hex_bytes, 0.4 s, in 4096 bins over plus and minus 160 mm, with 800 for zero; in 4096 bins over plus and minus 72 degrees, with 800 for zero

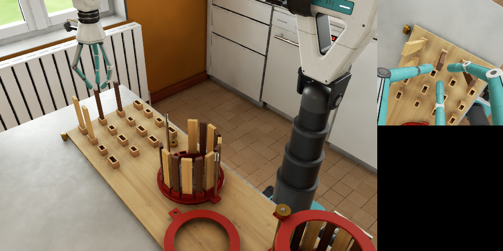R -301 562 922, -7 100 -5, 81 8 59, 28, tips 0 -21 200, 18 10 199, -18 10 199. Base. Camera 1635, -1 62 78, 100 2 0

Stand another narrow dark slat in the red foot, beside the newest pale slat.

80880280A8037FF809D63800800800800800800800800800800800800
